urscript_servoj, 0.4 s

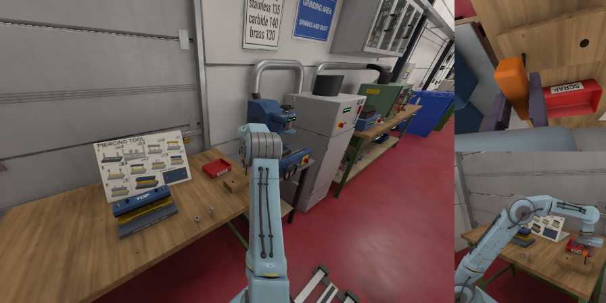R joints 37 37 3 73 -26 82 -60, 546 -344 114, 1 -1 -100, -4 100 -1, 21. Torso joints 450. Base. Camera 16 134 585, 73 -49 -48, -56 -83 0
servoj([0.6468, 0.6495, 0.0562, 1.2718, -0.4537, 1.4345, -1.0404])
rq_move(181)
set_torso([0.450])
set_base([0.000, 0.000, 0.0000])

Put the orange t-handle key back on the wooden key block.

servoj([0.6472, 0.6569, 0.0568, 1.2909, -0.4434, 1.4007, -1.0258])
rq_move(255)
